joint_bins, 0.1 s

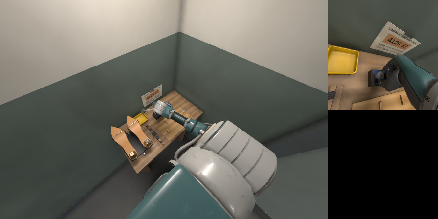R joints 1 32 -12 96 5 -63 49, 497 -324 865, 0 0 -100, 88 -48 0, 9, tips 12 30 124, 16 63 125, 7 45 63, -10 43 56, -22 42 51. Torso joints 870. Base. Head -42 55. Camera 104 -55 1581, 43 -38 -82, -67 -74 0

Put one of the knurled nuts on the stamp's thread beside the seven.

129 125 129 127 124 125 133 0 125 121 129 127 133 129 128 128 128 128 128 128 128 128 128 128 128 128 128 128 128
